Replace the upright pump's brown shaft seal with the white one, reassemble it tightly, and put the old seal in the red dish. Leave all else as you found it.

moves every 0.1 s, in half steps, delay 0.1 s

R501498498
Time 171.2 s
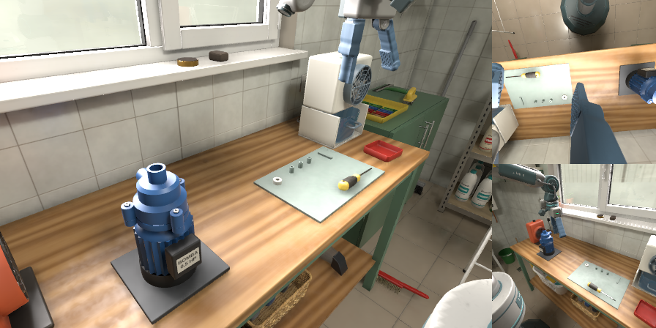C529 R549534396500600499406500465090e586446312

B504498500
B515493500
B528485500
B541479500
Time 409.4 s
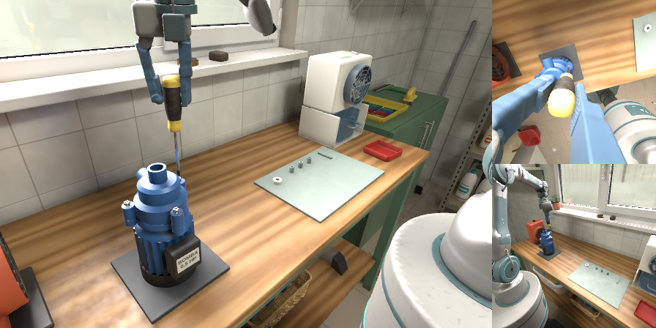C529 R471542376500600501600500508028e558453345

R494498485498612501500
R495498491498596501500
R497498497499558502500
hold
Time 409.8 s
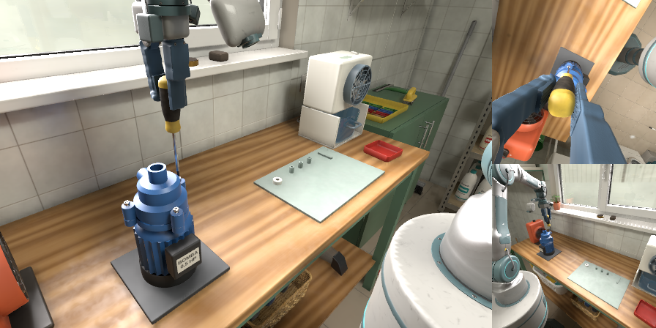C529 R469542374501600500574500433028e557454344

hold
R504496499500500500500
hold
hold
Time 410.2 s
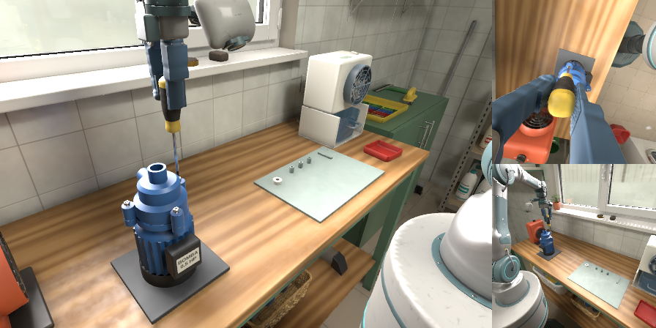C529 R469542374500600500568500426028e557454344

R503504497
R503508497
R501506498
hold
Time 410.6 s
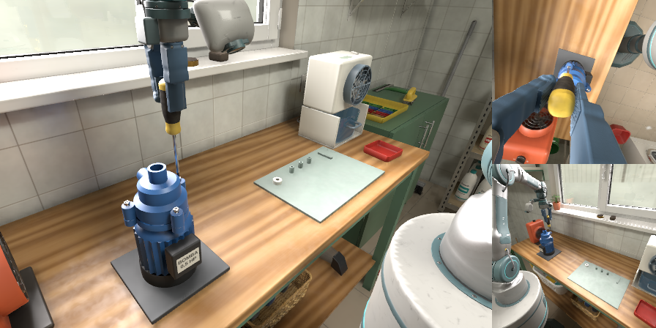C529 R469544374500600500568500426028e557454344

hold
hold
R504500501501486502500
R507500504500470500500
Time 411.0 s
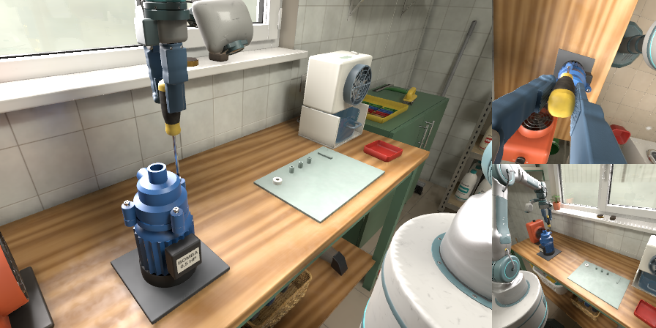C529 R469544373501600500568500426028e556454344

R510500505500464500500
R507500504500464500500
R507500504500462500500
R507500504502462499500
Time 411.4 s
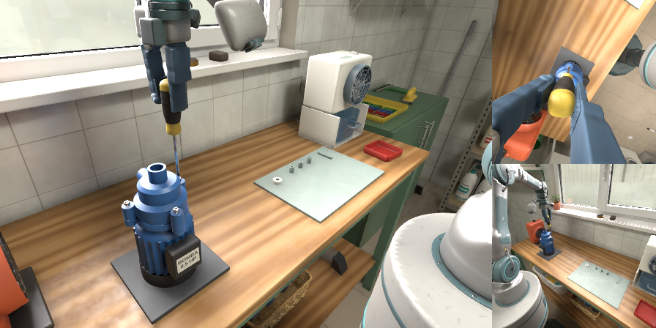C529 R470544374500600500583500444028e557454345

R507500504502462499500
R505500503502464499500
R506500505502464499500
R506500505502462499500
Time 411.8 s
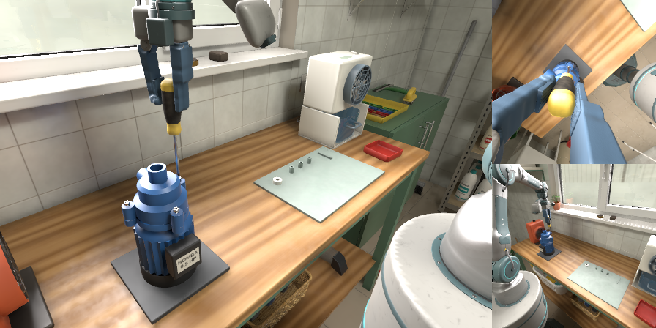C529 R470544375500600500595500468028e557454345

R506500505502462499500
R504500505502464499500
R504500505502464499500
R504500505502462499500
